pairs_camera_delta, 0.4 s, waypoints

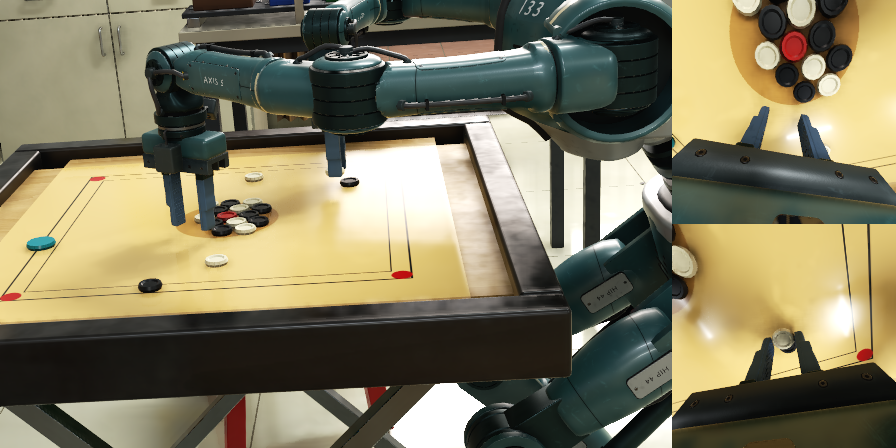R 2 -90 1715, 7 94 34, 16 -34 93, 30. L -196 -8 1531, 7 94 33, 85 12 -52, 41. Base. Camera 527, -7 -94 -34

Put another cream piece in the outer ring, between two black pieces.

R: position x=-48 y=+30 z=-74 rotation rx=-0.3 ry=-4.8 rz=-1.5 grip=-1 | L: position x=-24 y=+25 z=-97 rotation rx=+0.7 ry=+8.2 rz=+3.0 grip=+1
